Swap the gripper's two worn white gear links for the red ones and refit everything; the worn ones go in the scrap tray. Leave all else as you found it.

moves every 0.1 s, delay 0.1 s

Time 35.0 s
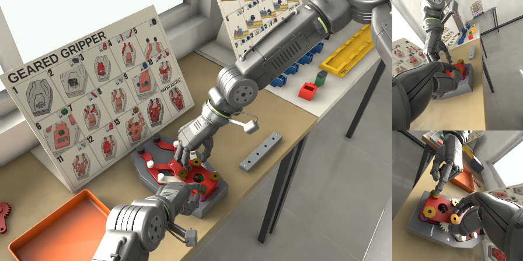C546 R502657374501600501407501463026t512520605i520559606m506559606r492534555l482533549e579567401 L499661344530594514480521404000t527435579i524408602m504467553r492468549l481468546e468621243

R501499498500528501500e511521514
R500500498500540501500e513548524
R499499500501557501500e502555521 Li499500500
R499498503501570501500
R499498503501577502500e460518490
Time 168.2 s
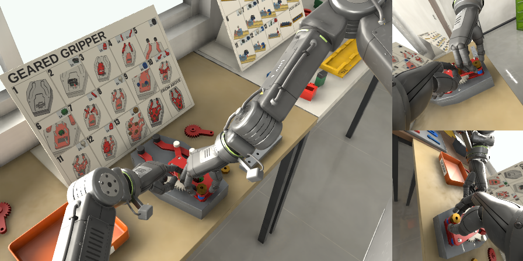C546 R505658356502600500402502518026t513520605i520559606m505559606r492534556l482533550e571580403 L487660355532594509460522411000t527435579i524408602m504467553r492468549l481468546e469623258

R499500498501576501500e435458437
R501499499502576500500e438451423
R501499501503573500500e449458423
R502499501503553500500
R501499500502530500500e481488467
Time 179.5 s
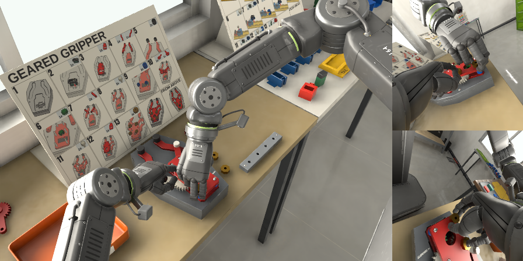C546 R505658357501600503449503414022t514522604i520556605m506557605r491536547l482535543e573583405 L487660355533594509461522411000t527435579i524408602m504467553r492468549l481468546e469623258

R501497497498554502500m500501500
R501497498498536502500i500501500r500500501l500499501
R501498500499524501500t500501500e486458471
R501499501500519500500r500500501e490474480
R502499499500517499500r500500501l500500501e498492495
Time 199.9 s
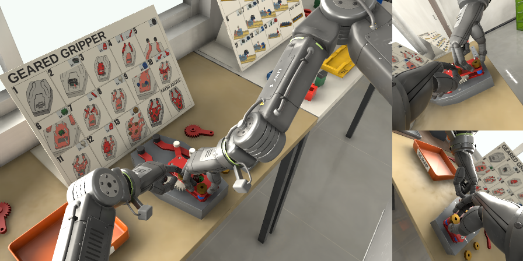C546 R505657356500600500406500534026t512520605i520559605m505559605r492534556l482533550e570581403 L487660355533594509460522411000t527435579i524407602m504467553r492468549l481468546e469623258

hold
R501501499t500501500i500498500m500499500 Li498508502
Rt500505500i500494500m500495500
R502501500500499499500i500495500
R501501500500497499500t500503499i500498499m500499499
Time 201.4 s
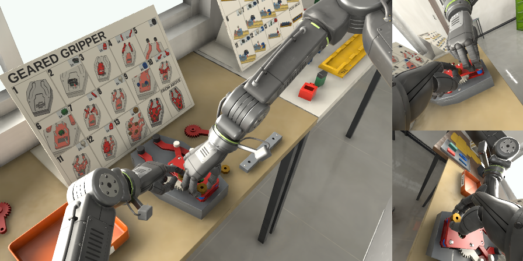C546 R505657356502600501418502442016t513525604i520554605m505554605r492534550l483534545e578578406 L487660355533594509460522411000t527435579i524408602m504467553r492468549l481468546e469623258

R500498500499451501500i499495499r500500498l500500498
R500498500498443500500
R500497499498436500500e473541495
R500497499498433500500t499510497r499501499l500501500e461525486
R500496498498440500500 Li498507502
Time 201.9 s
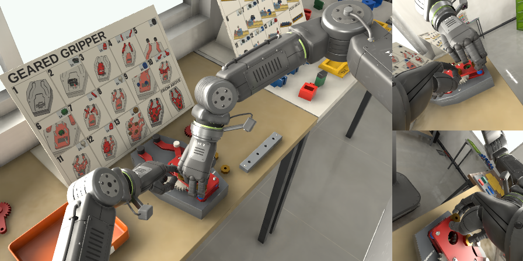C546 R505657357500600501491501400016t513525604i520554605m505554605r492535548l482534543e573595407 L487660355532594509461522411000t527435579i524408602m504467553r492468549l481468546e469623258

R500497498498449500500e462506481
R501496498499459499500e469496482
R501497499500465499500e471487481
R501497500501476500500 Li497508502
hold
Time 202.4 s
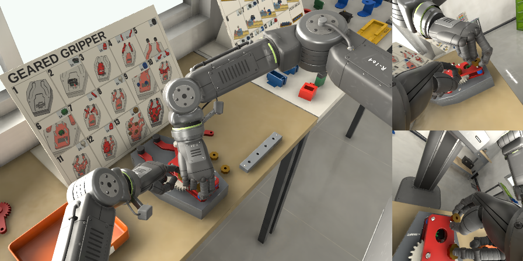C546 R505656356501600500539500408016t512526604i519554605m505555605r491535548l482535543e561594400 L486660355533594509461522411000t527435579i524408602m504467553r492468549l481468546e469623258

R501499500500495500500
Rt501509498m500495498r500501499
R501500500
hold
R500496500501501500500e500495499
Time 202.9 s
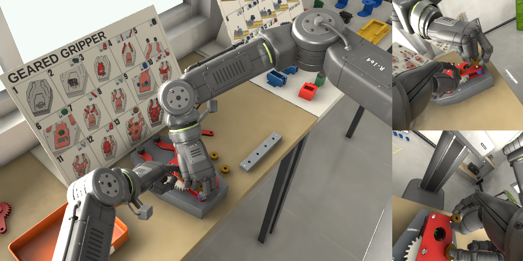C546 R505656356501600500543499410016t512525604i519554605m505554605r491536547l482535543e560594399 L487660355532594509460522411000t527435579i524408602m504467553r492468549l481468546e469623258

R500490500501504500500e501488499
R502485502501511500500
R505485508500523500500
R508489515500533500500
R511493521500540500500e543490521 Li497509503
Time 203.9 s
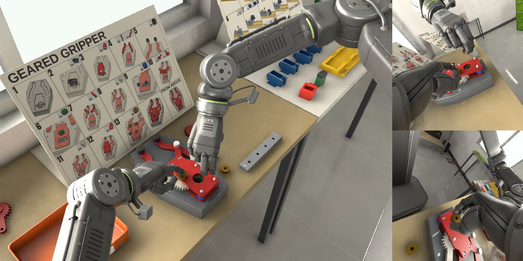C546 R511650369501600501466501406016t512525604i519554605m505554605r491536547l482535543e584585409 L487660355533594509461522411000t527435579i524408602m504467553r492468549l481468546e469623258

R513498524499541500500
R512500523500541500500e540498505 Li497508503
R512505522500540500500e537506505
R511509521500540500500t502510497i500495499m500495498e534514505
R510513520500540500500e529517504
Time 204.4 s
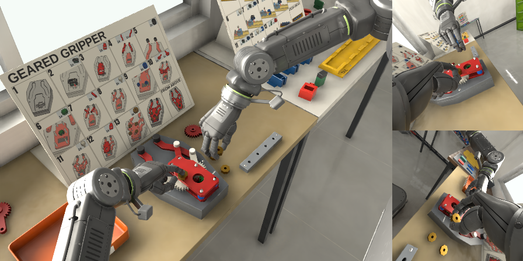C546 R516651378501600500420501439016t512525604i520554605m505554605r491536547l482535543e601584412 L487660355533594509461522411000t527435579i524408602m504467553r492468549l481468546e469623258

R510515519500541500500e525518503
R509517518500542500500e520518502
R509517518501543501500e518518502
R509518518501543501500e510518501
R509519518501543501500e504517501
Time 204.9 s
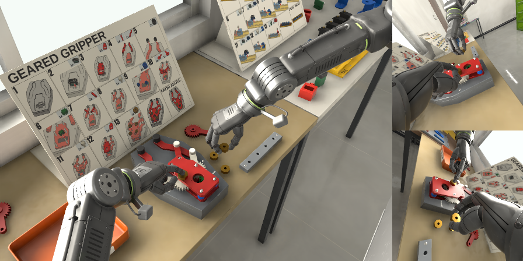C546 R519658386501600500400501493016t513525604i520554605m505554605r491536547l482535543e610592413 L487660355533594509461522411000t527435579i524408602m504467553r492468549l481468546e469623258

R509519519501543500500 Li497507502
R508520518501543500500
R507521516501544500500
R506521512501540501500
R504522507501533500500
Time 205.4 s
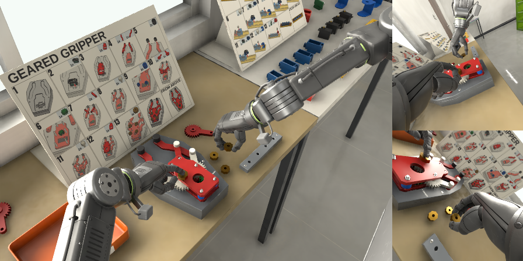C546 R522666393500600500413501550016t513525604i520554605m505554605r491536547l482535543e608598413 L487660355533594509461522411000t527435579i524408602m504467553r492468549l481468546e469623258

R502521503501523500500e479510501
R501519501 Li498507502
R501515500
hold
hold
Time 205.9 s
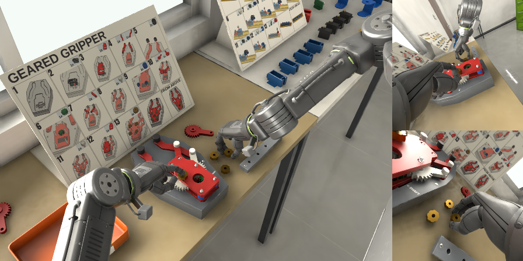C546 R523673394500600500425500566016t513525604i520554605m505554605r491536547l482535543e602601413 L487660355533594509461522411000t527435579i524408602m504467553r492468549l481468546e469623258

Li497507502
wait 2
R500500499500501500500t500505499i500497499m500497499 L500496499
Rt500501500i500499500m500499500 L500490501498501501500
Rt500499500i500501500m500501500 L496487510498506501500
R500499499t500499500i500502500m500502500 L493488522498512500500
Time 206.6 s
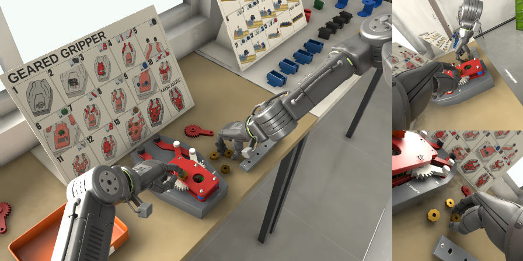C546 R523674394500600500426500567019t513524604i521555605m505555605r491536547l482535543e602601413 L486658357532594507458521412000t527435579i522414604m504467553r492468549l481468546e469622260

R500494499t500498500i500503500m500503500 L489492533499518499500i501497499
R500488499t500498500i500503500m500503500 L489496540499522499500i502494498
R497478497500504500500t500498500m500501500 L491502539498523498500i502494498e531485584
R494471493500508500500i500502500r500500501l500500501 L493507534499521498500e537471585
R488467487500513500500t500498500m500501500r500500503e474482498 L495511523e532473565
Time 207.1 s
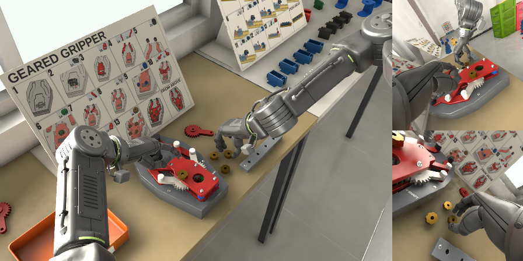C546 R522668394500600500428500569024t512521604i521558605m505558605r491536547l482535543e601599413 L482658370536593495436521426000t527435579i524408602m504467553r492468549l481468546e477618288

R483465481500516500500r500499503l500498504e460472495 L494514512e524486540
R477464475500518500500r500498505l500499503e449462490 L496514504
R473464472501519500500i499500500r500499504l501498503e440450481 L498514499
R473467472501519500500l501499503e440445474 L500510498
R474472473501518499500r500500502e443447468
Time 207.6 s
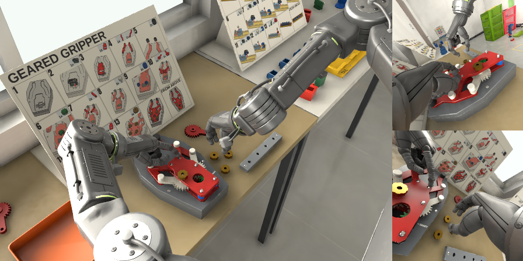C546 R513655385500600500446500584026t512520604i520559605m505559605r492534553l482532548e582584409 L480663373536593494433521429000t527435579i524407601m504467553r492468549l481468546e483615298

R473481471501519500500r500500502e442455462 Li500501501
R468490468500519500500l500500501e439465455 L501501498500500501500
R464496463500521500500e436470446 L501501499
R462500462500521500500e439475440 Li499503501
R469502467500517500500e451483447
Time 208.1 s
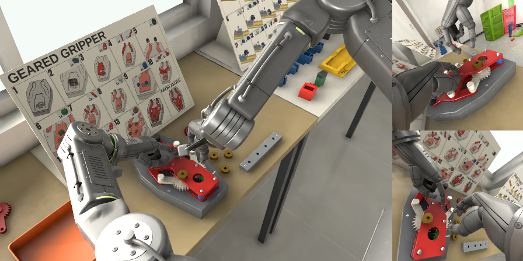C546 R499650370501600500475500597026t512520604i520559605m505559605r492534555l482532550e558569390 L480664373536593495433522429000t527435579i525405601m504467553r492468549l481468546e483615299

R478504477500512500500e466492461 Li499504502
R488504487e482498478 Li498505502
hold
hold
Li498505502
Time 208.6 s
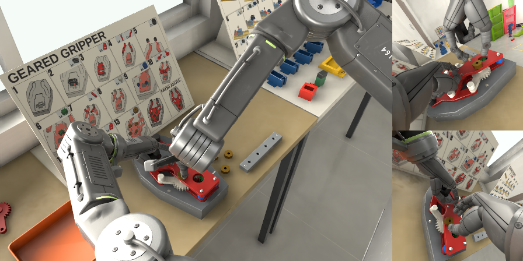C546 R495652366501600500482500598026t512520604i520559605m505559605r492534555l482532550e550566379 L480663373536593495433522430000t527435579i525406601m504467553r492468549l481468546e483615298

Li498505502
R501500500 Li498506502
R501503500
R501510500500500501500e494499492
R501515500e492500490
R500516500 Li498506502
R501513500
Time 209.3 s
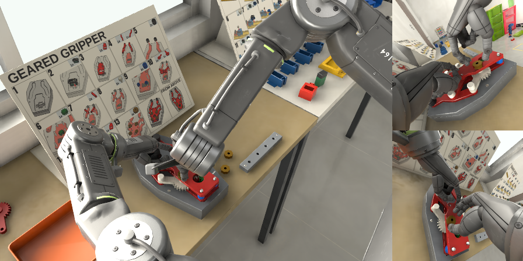C546 R495656366500600500482500598026t512520604i520559605m505559605r492534555l482532550e548566377 L480663373536593495433522430000t527435579i524407601m504467553r492468549l481468546e483615299

R501508500
hold
hold
Li498506503
hold
Rt500502500i500497500m500498500 Li498507503
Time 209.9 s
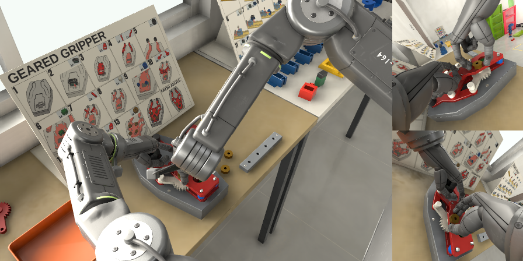C546 R495658366500600500482500598026t512520604i520559605m505559605r492534555l482532550e548567377 L480663373536593495433522430000t527435579i524407602m504467553r492468549l481468546e483615299

R500500500500499500500t500505500i500495500m500496500 Li498505502
R500500500500497500500i500495500m500496500 Li498505502
R500500500500493500500t501500500i500499500m500501500
R501499500500487500500t501504499i500498499m500499499
R501500500500469500500t501506498i500497499m500498499r500500497l501501498e517504523
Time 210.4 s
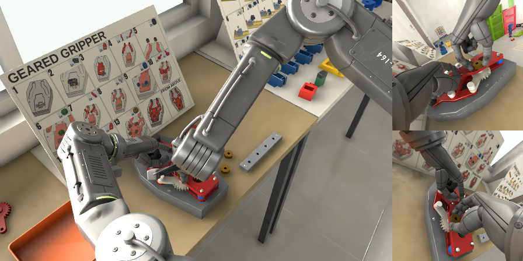C546 R494658366500600500476500597020t513523604i520554605m505556605r492534555l482532550e548567378 L480663373536593495433522430000t527435579i524406602m504467553r492468549l481468546e483615299

R501500500500450500500t500505499l501500498e531512542 Li498506502
R501500500500435500500e544521556
R502499500500428500500t499506499m500498500r500500498l500500498e553529560 Li498506501
R502499500500426501500t498508498i499498499r500500498e556531554 L502502499
R502499500500427501500m500497499r500500498l500500498e552530544 Li498507501
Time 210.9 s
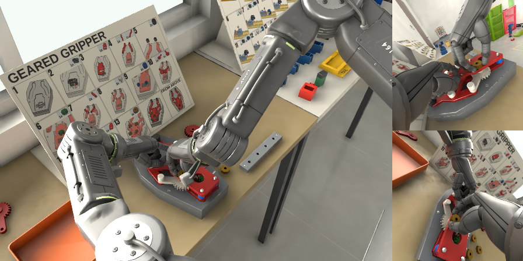C546 R494658365502600500418501557017t515525604i520553605m505555605r492534552l482533547e564574397 L480663374536593495433522430000t527435579i524407602m504467553r492468549l481468546e483615299

R501500501500434501500t497509497i500497499m500496498r500500498l500501498e541521530 Li498507502
R500499501499442502500i500495499m500495498r500500498
R500499501499449502500r500501498l500501498e512496504
R498498501499454502500t497508498r500501498e508508506
R498498501499456502500i499496499l500501499e510533513
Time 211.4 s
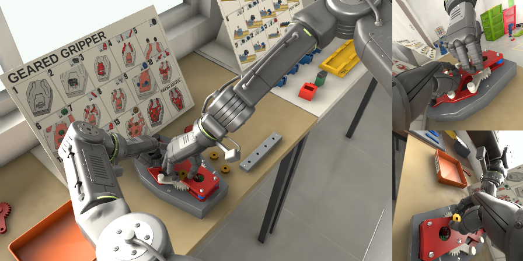C546 R495658365502600501403502476015t515526604i520553605m506555604r492535549l482534544e574578404 L481663374536593495433522430000t527435579i524408601m504467553r492468549l481468546e483615299

R498499501499456502500r500501499e509554516
R499499502499450501500
R499500502499441500500t496510497m499497499 Li499507503
R499499501499433500500
R499499500498427500500e459529482 Li499507503
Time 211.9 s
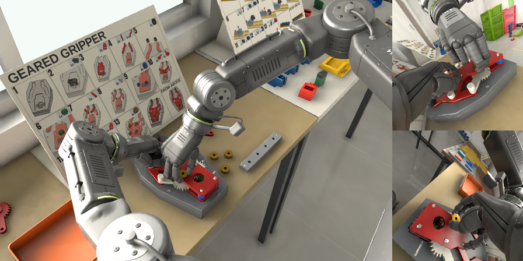C546 R495658366501600502440503420015t516526604i520553605m505554604r492536547l482535543e573597407 L481663373536593495433522429000t527435579i524408602m504467553r492468549l481468546e483615298

R499499499497430500500t495508498e451514475
R498499499497438500500e452499471 Le502502502
R499500497498447500500e453478467
R499500497499454500500e451453457
R498499498500468500500t495508497m500495498e460453460
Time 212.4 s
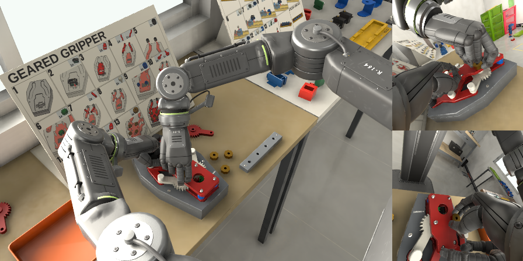C546 R495658366500600500523500403015t515526604i520553605m505555604r492536547l482535543e556595396 L481663374536593495433522430000t527435579i525408602m504467553r492468549l481468546e483616299

Rt494509497
R498499500i500497499m500498499
Rm500497499
Rm500496499 Li498506502
Rt496508497
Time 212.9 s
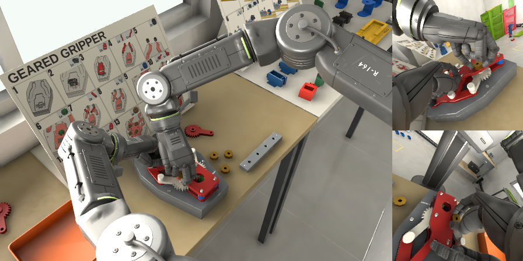C546 R495658366500600500544500410015t513526604i520553605m505555605r492536547l482535543e550587390 L481663374536593495433522430000t527435579i524408602m504467553r492468549l481468546e483616298

Rt498504499i499498500m500497499
R498499498500502500500t500501500i500499500m500499500 Li498506501
R498499498500504500500t500499500i500501500m500501500e502505503
R499499498500508500500t500499500i500502500m500502500e508507508
R500499498500520500500t499498500i500502500m500502500e518511518 Li498507502
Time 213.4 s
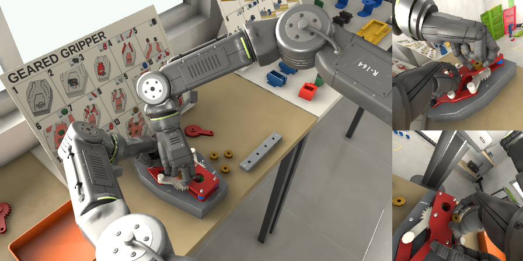C546 R495658366500600500540500409019t514524604i520555605m505557605r492536547l482535543e551587391 L480663374536593495433522430000t527435579i524408601m504467553r492468549l481468546e483615298

R500499499501541500500i500502500e535515531 Li498506502
R501499499500560501500t499499500m500500499e549513539
R500498500500572501500t499499500m500499500
R501498500499576501500i500501500e552488528 Li498506503
R500498499499578502500
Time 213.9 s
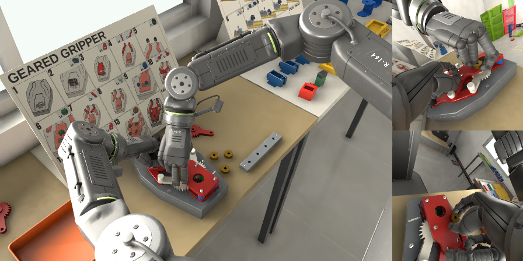C546 R494658366501600502457503410022t513522604i521557605m505557605r492536547l482535543e567589403 L481663374536593495433522430000t527435579i524408602m504467553r492468549l481468546e483616298

R500498497498569502500 Li498507503
R500497496498552503500
R501497497498535502500t500499500r500500501l500500501
R501498499499525501500t501500500m500501500
R501499500500521500500r500500501e485465473 Li498506502
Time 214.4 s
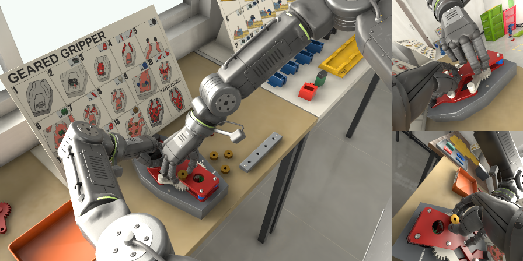C546 R494658366500600500413500451024t512520604i521557605m505557605r492536548l482535544e570569398 L480663374536593495433522430000t527435579i524408602m504467553r492468549l481468546e483616298

R501499500500520500500r500499501l500500501e489477480
R502500499500519499500e498494495
R501500498499520500500
R500501497500529500500i500501500r500500502l500500501
R499500499500545501500t500499500r500499504l501498503e512554532
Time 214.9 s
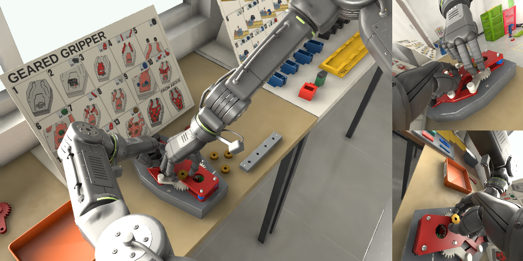C546 R495658365501600500403501478024t513521604i521557605m505558605r492535550l481535545e570567397 L480663373536593495433522430000t527435579i524408602m504467553r492468549l481468546e483616298

R499498501501561501500i499501500
R499498503501572502500t500499500r500500503 Li498506501
R499498502501577502500r500500502l500500501e460513481
R499499499501578501500l500500501e446487458
R500500498501578500500r500500501l500500501e440469439 Li498507502
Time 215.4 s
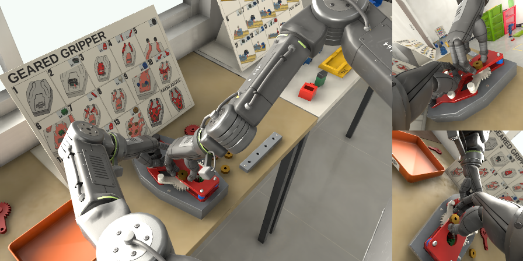C546 R494658366500600498424501565025t513520604i520558605m505558605r492534554l482533548e562579397 L481663374536593495433522430000t527435579i524408601m504467553r492468549l481468546e483616298

R501500499502578499500l500500501e443465429
R501499499502567500500m500501500r500500501l500500502e454473435
R501498499502545500500
Li498508503
hold
